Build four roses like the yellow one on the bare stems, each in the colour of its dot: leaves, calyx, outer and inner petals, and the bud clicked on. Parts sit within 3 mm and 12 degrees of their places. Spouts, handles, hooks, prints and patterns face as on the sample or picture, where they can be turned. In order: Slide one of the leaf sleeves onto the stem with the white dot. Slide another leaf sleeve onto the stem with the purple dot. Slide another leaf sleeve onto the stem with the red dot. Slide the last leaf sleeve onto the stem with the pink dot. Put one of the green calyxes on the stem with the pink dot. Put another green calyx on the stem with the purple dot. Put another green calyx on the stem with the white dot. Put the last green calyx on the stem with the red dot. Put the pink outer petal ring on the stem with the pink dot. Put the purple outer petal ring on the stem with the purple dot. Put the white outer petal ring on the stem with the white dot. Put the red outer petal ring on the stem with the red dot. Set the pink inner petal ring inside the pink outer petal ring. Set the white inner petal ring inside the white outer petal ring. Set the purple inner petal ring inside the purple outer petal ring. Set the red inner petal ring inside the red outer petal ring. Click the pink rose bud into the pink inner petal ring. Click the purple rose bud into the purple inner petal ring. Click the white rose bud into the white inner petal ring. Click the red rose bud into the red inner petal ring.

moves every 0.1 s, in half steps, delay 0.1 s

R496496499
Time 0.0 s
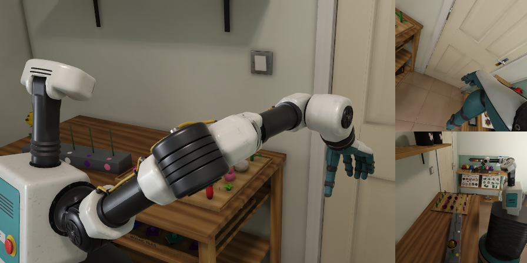C521 R574619463500600500570500572096t515488623i521606624m504606625r487607622l472604602e491571399

R496492499
R496482499e500488500
R494468499500500498500e498472500
R494454497e496454501
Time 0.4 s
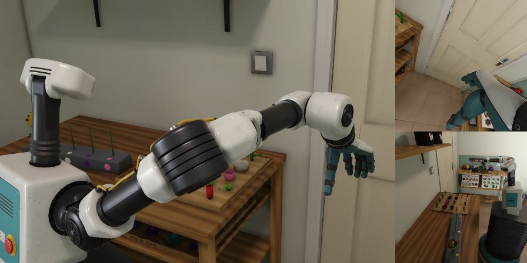C521 R574616463500600500570500572096t515488623i521606624m504606625r487607622l472604602e491568400

R494448497e497444508
R496444499e495438515
R496442501500500500500e495438517
R498448502e496444513
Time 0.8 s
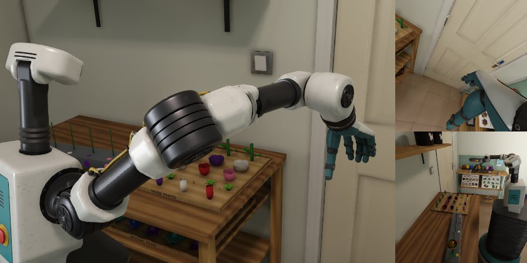C521 R574605463500600501570499572096t515488623i521606624m504606625r487607622l472604602e489555402

R498452500e498448510
R498456500e501452506
R496454499e499452508
R496456501e499454508
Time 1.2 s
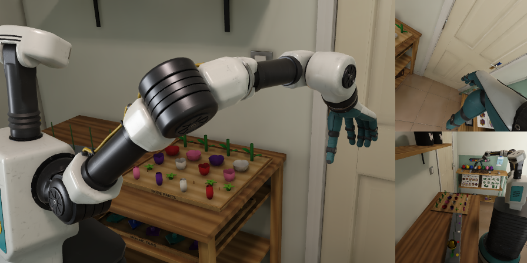C521 R574598463500600501570499572096t515488623i521606624m504606625r487607622l472604602e488547404

R496460501e501456506
R498456502e501454508
R498452500e501452508
R498452500e501452508
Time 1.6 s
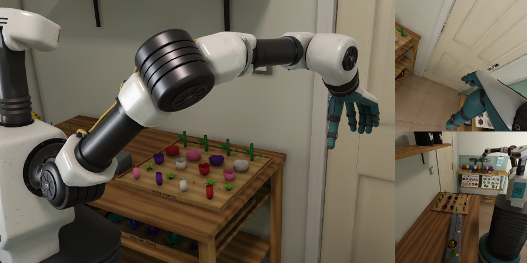C521 R574589463500600501570499572096t515488623i521606624m504606625r487607622l472604602e487537406

R496454501e501454506
R496454501e501456506
R496456501e501456508
R498456502e503456507
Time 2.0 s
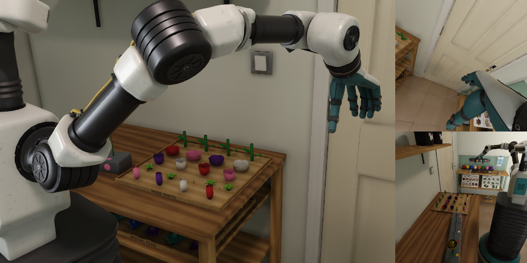C521 R574580463500600501570499572096t515488623i521606624m504606625r487607622l472604602e487526408

R498454500e503454509
R498452500e503454507
R496460501e503458505
R496468501500500500500e506462501
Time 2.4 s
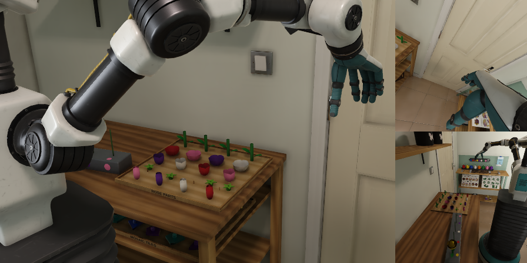C521 R574571463500600501570499572096t515488623i521606624m504606625r487607622l472604602e486516409

R496482501e506476501
hold
hold
R498496500
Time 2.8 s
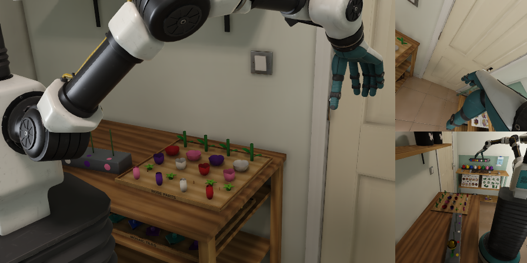C521 R574569463500600501570500572096t515488623i521606624m504606625r487607622l472604602e487511409

hold
hold
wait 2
Ri501500500r500487501l500497502
Ri502500500m501500500r500460494l502476507
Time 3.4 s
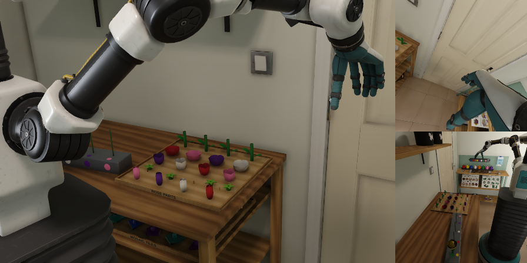C521 R574569463500600501570500572096t515488623i521606624m504606625r487607622l472604602e487511409

Rm502500500r502439468l506444494
Ri502500500m502500500r503449451l507439465
Rr502475452l504461454
Rr501495473l502490464
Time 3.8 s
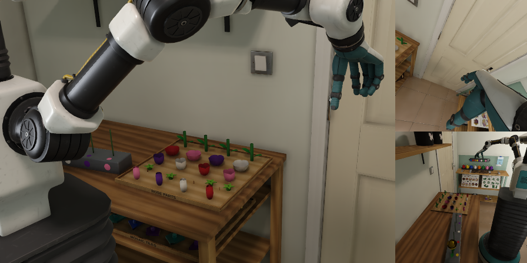C521 R574569463500600501570500572096t515488623i523605624m506606625r489545593l477549597e487511409

Rl500500488
Rl501500497
R496496499l501500498
R497496493
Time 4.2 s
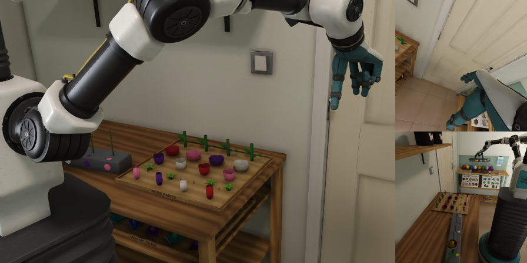C521 R574569463500600501570500572096t515488623i524605624m506606625r490540566l479538562e487511409

R497496483498502502500
R499496469
R499496459l500501499
R500498449500502502500
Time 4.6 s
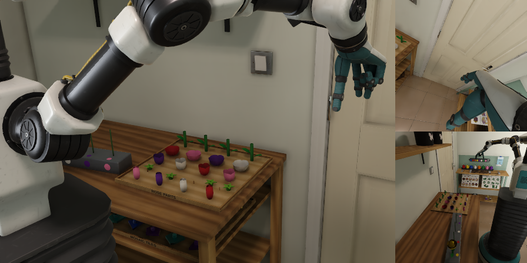C521 R575569459499600500570501571096t515488623i524605624m506606625r490540566l479538561e487512407

R500502441498504502500
R501506433497506504500
R499510431497506504500
R500516429497506504500
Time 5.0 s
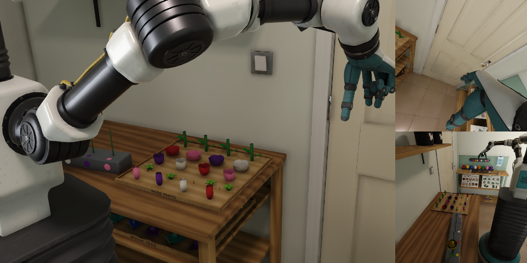C521 R575570447497600499572503569096t515488623i524605624m506606625r490540566l479539560e487518397

R500522429495506503500
R501528433495506503500
R502532439496506501500
R503536446498508502500
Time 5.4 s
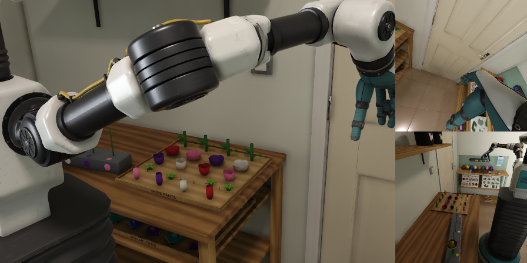C521 R576576432495600497575506566096t515488623i524605624m506606625r490540566l479539560e488530384

R503540456498508502500
R503542468496508501500
R503542480496508499500
R506538491498510500500
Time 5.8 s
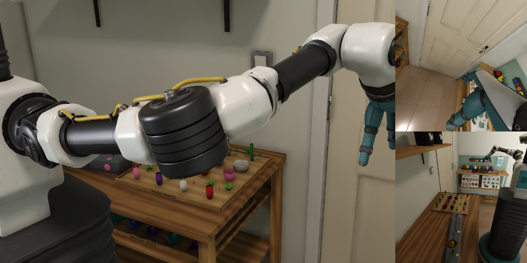C521 R578584424494600496579507561096t515488623i524605624m506606625r490540566l479539560e491549376

R508536503498510498500e524596514
R506530511498510498500e522588524
R506524523498512498500e525594533
R505518529499512496500e525580545
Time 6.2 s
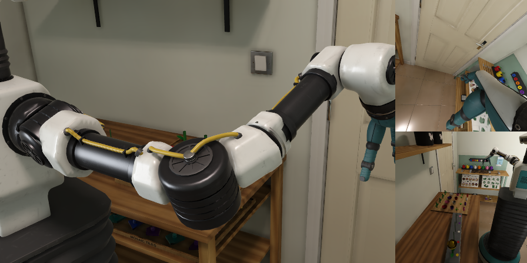C521 R580592424495600496583507556096t515488623i524605624m506606625r490540566l479539560e495568378

R504510537501512496500
R503506541501510496500
R501498541503510496500
R499494540503510496500
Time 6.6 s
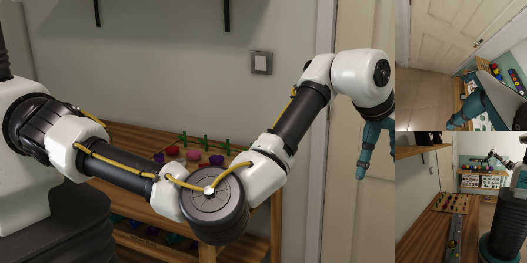C521 R582594432497600497587504549096t515488623i524605624m506606625r490540566l479539560e500583387

R498490536503510496500
R496488534503508496500
R497486530502508498500
R496488526500506498500
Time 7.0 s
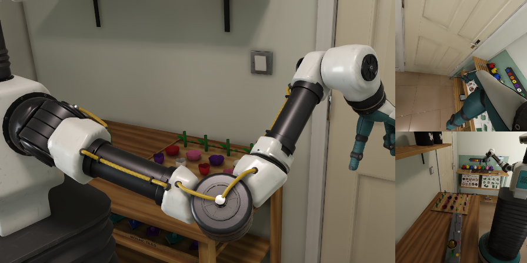C521 R582593439499600499590501543096t515488623i524605624m506606625r490540566l479539560e503591396

R497490520500504498500
R496492512500504498500
hold
hold
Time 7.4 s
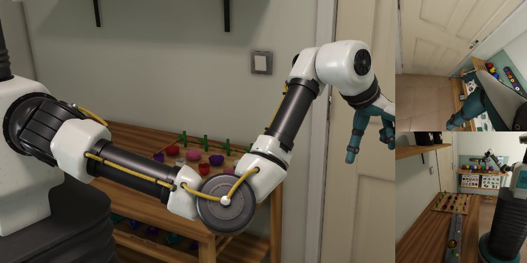C521 R582591442500600500592500540096t515488623i524605624m506606625r490540566l479539560e505594403

hold
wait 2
R496494501
R494492501
hold
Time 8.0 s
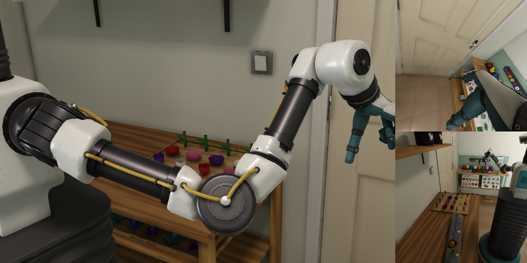C521 R582591442500600500592500540096t515488623i524605624m506606625r490540566l479539560e505594403

hold
hold
B500500502
B500501508
B500502517
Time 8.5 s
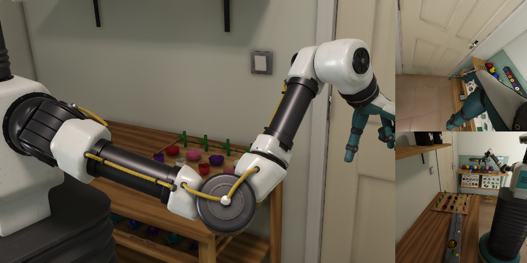C521 R581591443500600500592500540096t515488623i524605624m506606625r490540566l479539560e505594403

B499502526
B499503535
B499504542
B499505550
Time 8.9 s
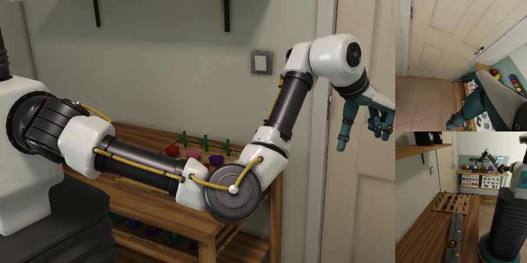C521 R581591459500600500588500548096t515488623i524605624m506606625r490540566l479539560e508594412

B499505558
B499505565
B498506571
B498507575
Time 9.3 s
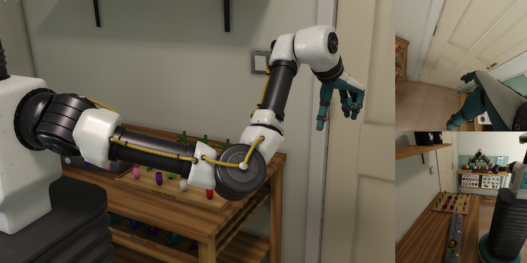C521 R575591498500600500576500564096t515488623i524605624m506606625r490540566l479539560e513594439

B498507578
B498507580
B498507582
B498507584
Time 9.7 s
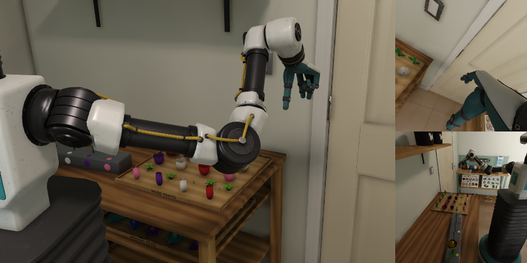C521 R560591535500600500562500579096t515488623i524605624m506606625r490540566l479539560e512594461

B498507584
B498507583
B498507580
B498507578
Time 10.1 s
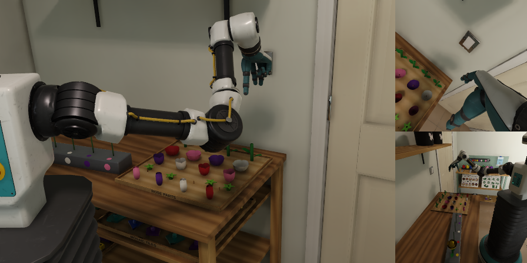C521 R533591575500600500540500591096t515488623i524605624m506606625r490540566l479539560e505594491

B498507575
B498506568
B499506563
B499505557
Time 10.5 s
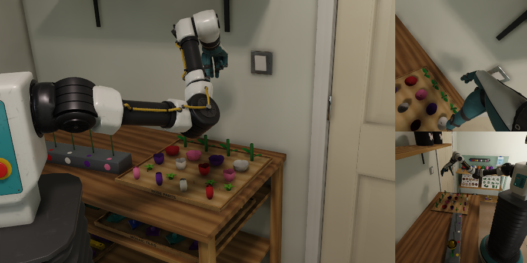C521 R502591603500600500520500598096t515488623i524605624m506606625r490540566l479539560e493594515

B499504549
B499504542
B499503533
B499502525
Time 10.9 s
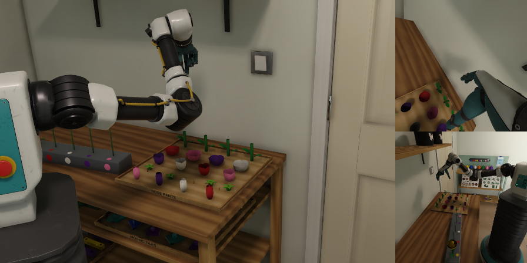C521 R480591617500600500506500600096t515488623i524605624m506606625r490540566l479539560e481594530

B500501517
hold
hold
hold
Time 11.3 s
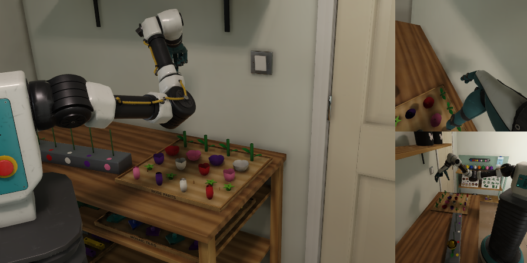C521 R473591621500600500502500600096t515488623i524605624m506606625r490540566l479539560e477594535

hold
hold
R506506499500502500500t500504501i500494501m500495500
R520518501500506500500t500512501i500485501m500488500
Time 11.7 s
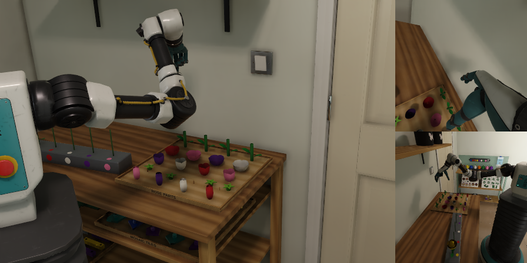C521 R473591621500600500502500600096t515489623i524604625m506605625r490540566l479539560e477594535

R538536504500514500500t500511501i500486501m500488500
R552548506500522500500t500513500i500489500m500488500
R562560506500528500500t500512500i500489500m500488500
R566564505500534500500t500513500i500489500m500488500
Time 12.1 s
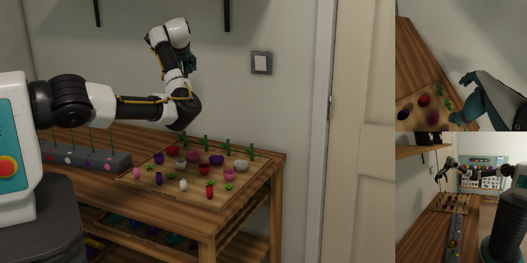C521 R481600622500600499513501599073t515502624i524589626m506592625r490540566l479539560e481594531

R565566501502538498500t500513500i500489500m500488500
R559562498502538498500t500511500i500488500m500488500
R558560495500538498500t500510500i500488500m500488500
R558558493500538500500t500509500i500494500m500488500
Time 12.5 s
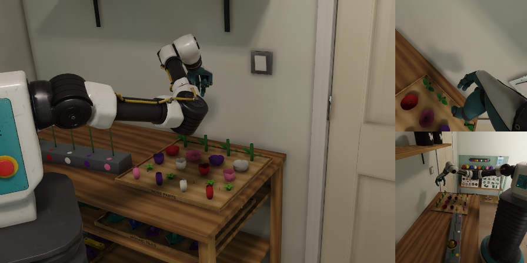C521 R495613623500600500538500592043t515517624i524574626m506576625r490540566l479539560e485594525

R557560487500538500500t500509500i500495500m500495500
R558560483500538498500t500503500m500496500
R560562480500538498500t500503500
R561566476500536500500t500505499i499495499m500495499r500500499l500500499
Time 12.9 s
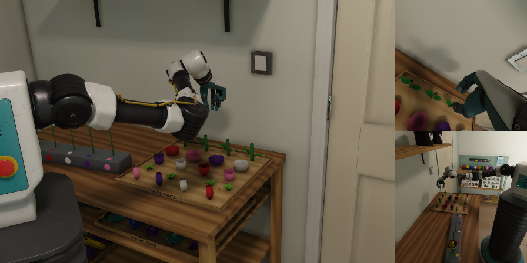C521 R507626621500600500561500579027t515525624i524567626m506568625r490540566l479539560e485598523

R559566471500534500500t500502500i500499500m500499500r500500499l500499500
R555564473500530498500r500500501
R540558478500522498500r500500501
R525552484500514500500i500501500
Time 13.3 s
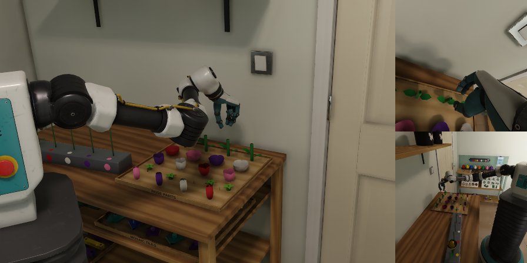C521 R520642616500600500578500562023t515527624i524566626m506566625r490540566l479538560e485603520

R510536491l500501500
R501522494
R498508498
R498500498
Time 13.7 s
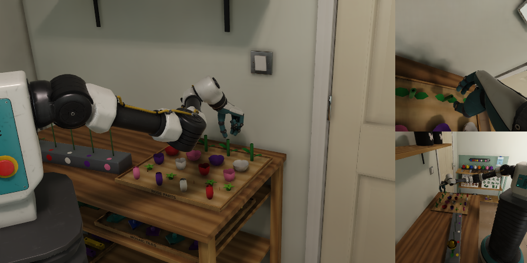C521 R521647615500600500580500560024t515527624i524566626m506566625r490540566l478539560e483605520

hold
hold
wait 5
R491500503
R487506508
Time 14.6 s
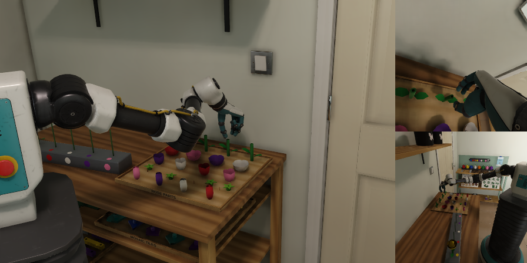C521 R521648616500600500580500560024t515527624i524566626m506566625r490540566l478539560e483605521

R485518508
R489526504
R496528499
R498522498
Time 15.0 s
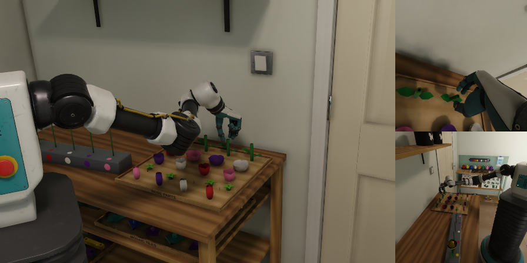C521 R519653617500600500580501560024t515527624i524566626m506566625r490540566l478539560e478609523

R499514496
R497508495
hold
R498498498
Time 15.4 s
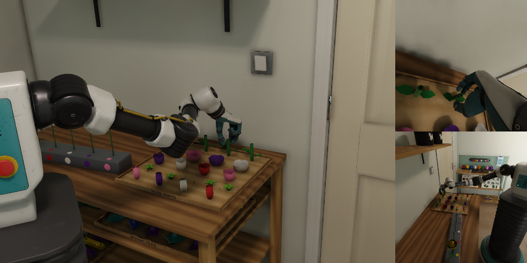C521 R519656617500600500580500560024t515527624i524566626m506566625r490540566l478539560e478610523

hold
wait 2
Rt500505500i500494500m500495500
hold
Rt500505500i500494500m500495500
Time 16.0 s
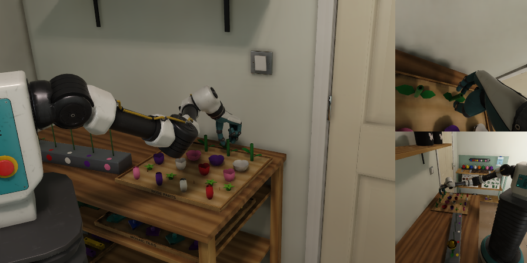C521 R519656617500600500580500560022t515528624i524565626m506565626r490540566l478539560e477610523

Rt500505500i500494500m500495500
Rt500505500i500494500m500495500
Rt500505500i500494500m500495500
Rt500505500i500493500m500494500
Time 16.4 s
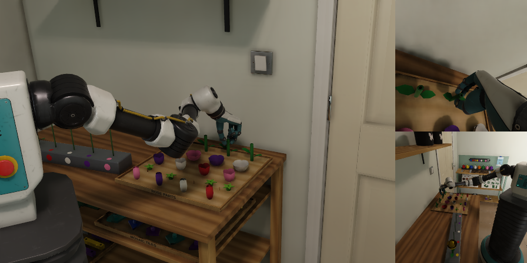C521 R519656617500600500580500560008t515535625i524557626m506558626r490540566l478539560e477610523

Rt499500500i500496500m500494500
Rt500504498i499497498m500498498r500500499l501500499
Rt500506498m500499498r500500497l501500498
R496488497t501507498l501500497
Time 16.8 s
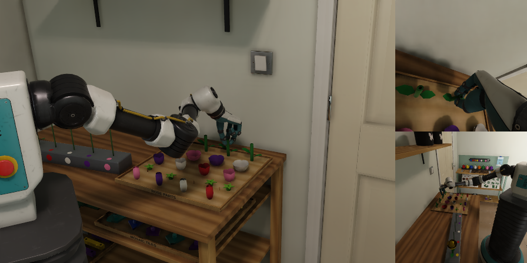C521 R519656617500600500580500560004t515534625i524552626m506554626r490540566l478539560e477610523

R498472498r500500497
R498448498r500500497l500500498
R496424497
R488408496
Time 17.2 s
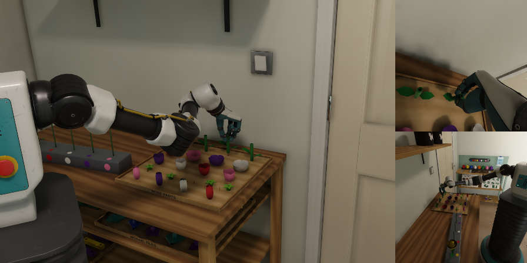C521 R519652617500600500580500560004t515537624i524554625m506556625r490540563l479539557e479609523

R474408498r500501499l500501499
R450426498500498500500
R423448501
R400466504500498500500
